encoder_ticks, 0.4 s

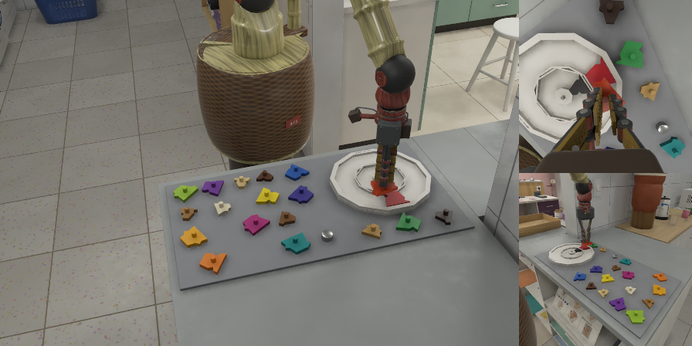R joints 7 33 21 86 0 39 -46, 657 -76 99, 0 -1 -100, 63 -77 1, 10. Torso joints 316. Base. Camera 1355 -892 922, -67 44 -60, 58 81 -6
2126,2426,2285,3029,2043,2494,1525,10,316,0,0,2048

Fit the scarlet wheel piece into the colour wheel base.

2050,2454,2277,2992,2052,2512,1378,6,316,0,0,2048
